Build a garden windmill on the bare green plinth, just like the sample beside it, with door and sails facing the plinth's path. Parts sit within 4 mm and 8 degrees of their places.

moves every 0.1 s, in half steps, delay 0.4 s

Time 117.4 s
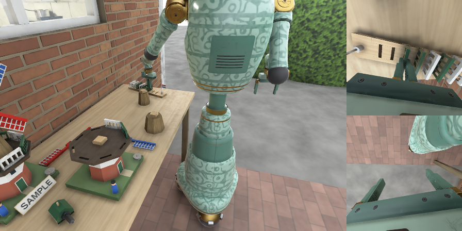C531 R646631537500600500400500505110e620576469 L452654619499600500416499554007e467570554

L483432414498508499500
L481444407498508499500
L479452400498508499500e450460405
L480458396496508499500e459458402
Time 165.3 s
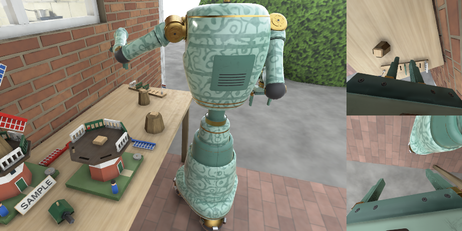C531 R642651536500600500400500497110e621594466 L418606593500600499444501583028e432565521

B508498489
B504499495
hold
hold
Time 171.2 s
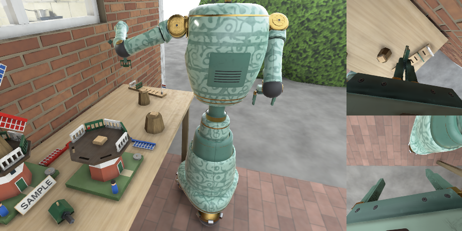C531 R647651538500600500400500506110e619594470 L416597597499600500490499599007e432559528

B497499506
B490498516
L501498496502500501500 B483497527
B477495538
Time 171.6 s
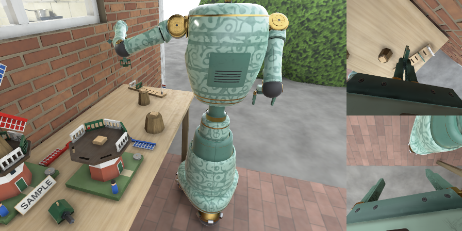C531 R647651538500600500400500506110e619594470 L415596597500600500491500600007e432558528

L499498496 B471493548
B465492557
B461491564
B457489570
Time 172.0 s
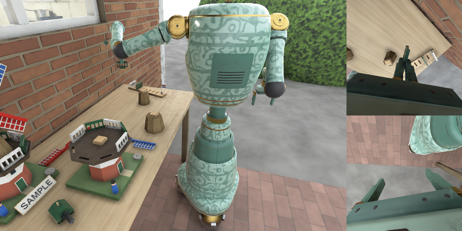C531 R646651537500600500400500500110e622594469 L411596582499600500485500599007e432558518

B454488575
B453488577
B452488578
B452488578
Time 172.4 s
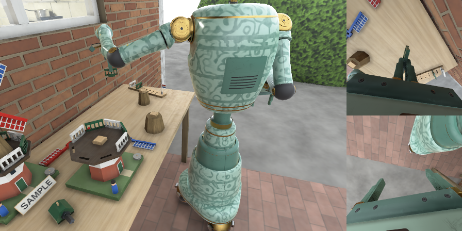C531 R643651536500600500402500482110e630594464 L403596538499600500467500594007e435559481

B454488576
B457489570
B461490564
B464491558
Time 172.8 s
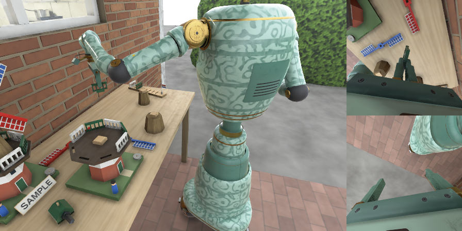C531 R639651532500600500408500460110e644594460 L406596479499600500446500584007e450559432

B470493549
B476495539
B482496529
B490498517
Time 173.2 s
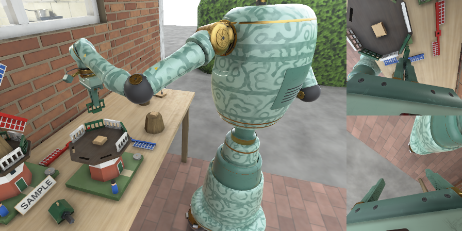C531 R637651529500600500419500442110e657594459 L420596428499600500430499571007e473559390

hold
hold
hold
hold
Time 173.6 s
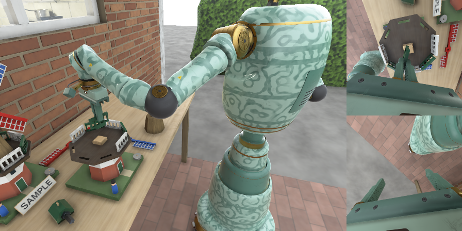C531 R637651527500600500425500434110e664594460 L432596403499600500423499563007e491559368

L504508489500506500500
L506520477500514500500
L508536463500524500500
L510544451500532500500
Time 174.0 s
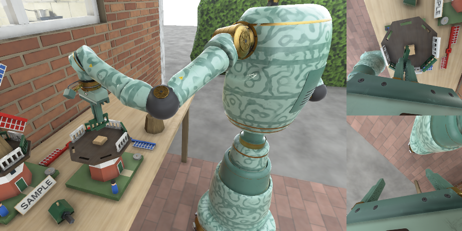C531 R636651527500600500426500433110e665594460 L432596403499600500422500563007e492559367

L510548444499534502500
L510548446497532501500
L508538456498526499500
L506526470498518499500
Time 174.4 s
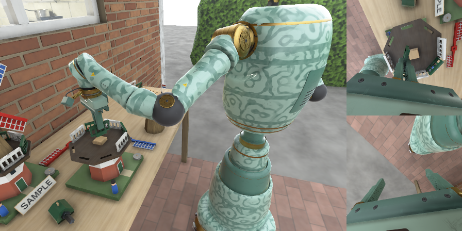C531 R636651527500600500426500433110e665594460 L433602397500600500432500573007e495564367

L503512484499510502500
hold
hold
hold
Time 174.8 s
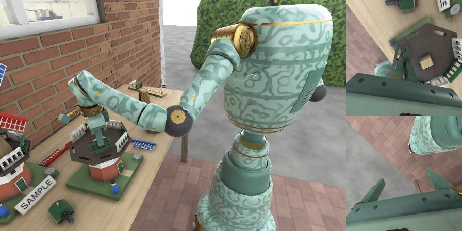C531 R636651527500600500426500433110e665594460 L435611386500600500449500586007e502574368

hold
hold
hold
hold
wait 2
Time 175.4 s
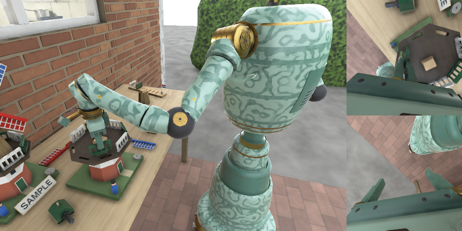C531 R636651527500600500426500433110e665594460 L435612385499600500451500587007e503576369

hold
L503500499
L508500496498500499500e504506501
L509500497e507504498
L509500497e508496490
L509502497e507492485
L509502497498500499500e507490485
L509504499e506494489
L504506499e505500497
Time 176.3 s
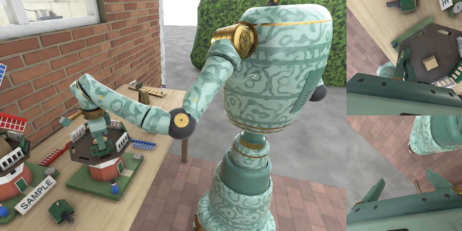C531 R636651527500600500426500433110e665594460 L436612384499600499451500587007e504577369

L503510499e503506503
L500510500
L502510501
L500508500
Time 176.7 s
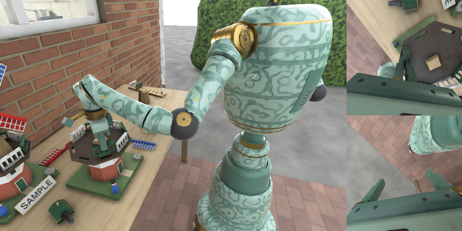C531 R636651527500600500426500433110e665594460 L438613384500600498451501587007e506575366

L500510500
L500510500
L500506500
hold
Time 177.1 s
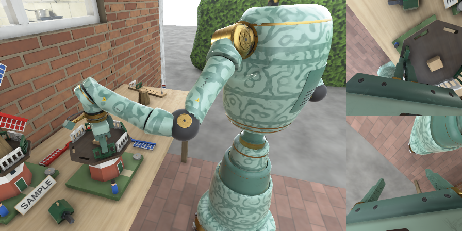C531 R636651527500600500426500433110e665594460 L438615384500600498451501587007e506576366

hold
L500500500500500500519
hold
hold
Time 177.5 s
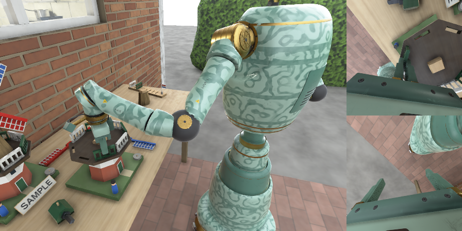C531 R636651527500600500426500433110e665594460 L438617384500600498452501587007e507578367

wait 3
L502482501
L501466503500498500500
L496456513503488499500
L489454526505478497504
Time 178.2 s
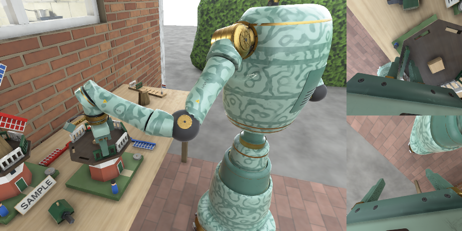C531 R636651527500600500426500433110e665594460 L438617384500600498452501587026e507578367

L482452542505470497500
L480454554505464497500
L478456558505462497500e458452507
L479460556505464497500
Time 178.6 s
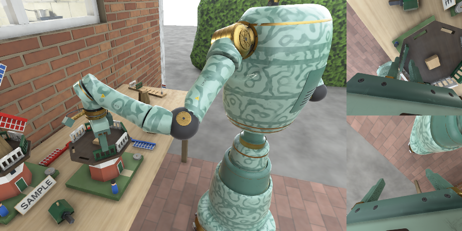C531 R636651527500600500426500433110e665594460 L438611385500600499448501586026e505573365

L482468547505472497500
L487478532504482499500
L492488516504490499503
L498496506
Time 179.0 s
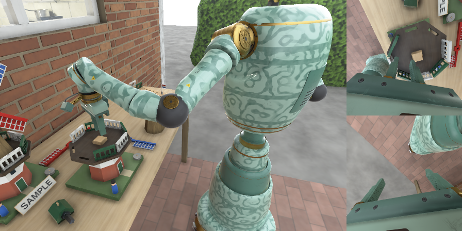C531 R636651527500600500426500433110e665594460 L434601396501600502428499570030e497562364

L500500500500500500500
L500500500500500500495
hold
hold
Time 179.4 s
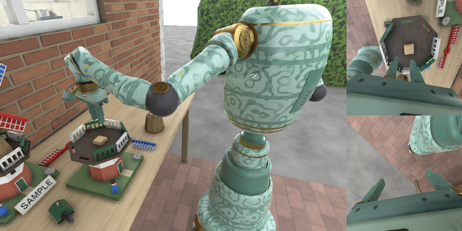C531 R636651527500600500426500433110e665594460 L431596403502600505418498558030e492556366

hold
B501500499
B504501494
B508502486
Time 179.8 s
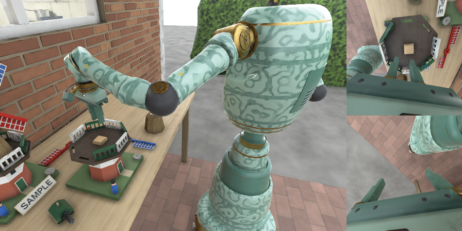C531 R636651527500600500426500433110e665594460 L431597403502600505418498557028e492556366

L499500502 B513502479
B518503472
B522504466
B526504459
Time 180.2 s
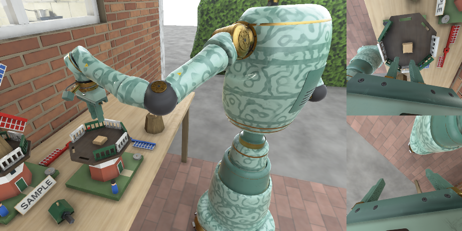C531 R636651527500600500425500434110e664594460 L429596406502600506419498558028e490556367

B529505453
B532505449
B535505445
B536505443
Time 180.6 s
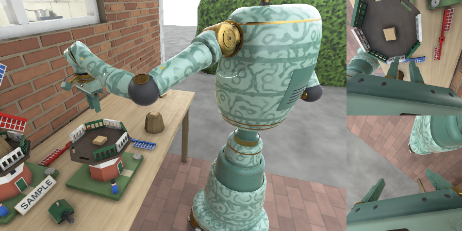C531 R637651529500600500419500441110e659594459 L420596427502600505424498566028e478556381

B538506439
B540506438
B539506439
B539506438
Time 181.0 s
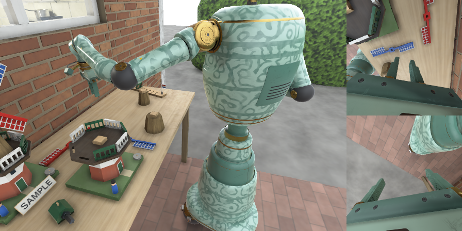C531 R638651531500600500411500455110e650594459 L408596465503600505436498577028e459556409

B538505439
B536505443
B534505446
B533505449
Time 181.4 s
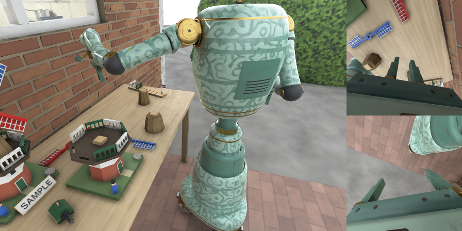C531 R640651534500600500404500472110e638594461 L401597513504600504451499587028e442556447

B529505454
B526504459
B522503465
B517503472
